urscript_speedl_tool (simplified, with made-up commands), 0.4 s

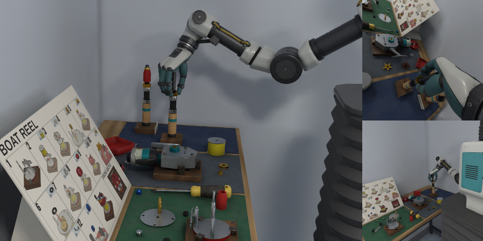R -9 356 1405, 0 100 0, -75 0 -66, 23, tips 15 27 124, 24 65 125, 6 66 125, -10 41 66, -21 39 60. Base. Camera 1334, 1 31 95, 100 -4 0

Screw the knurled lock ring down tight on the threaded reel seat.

speedl(in_tool([0.001, -0.001, -0.001, 0.00, 0.01, 1.77]), a=5)
rq_move(236)
set_thumb([0.002, 0.017, -0.006])
set_index([-0.003, -0.008, -0.003])
set_middle([0.000, -0.007, -0.003])
set_ring([0.000, -0.001, -0.012])
set_little([0.002, 0.001, -0.007])
set_base([0.000, 0.000, 0.000])
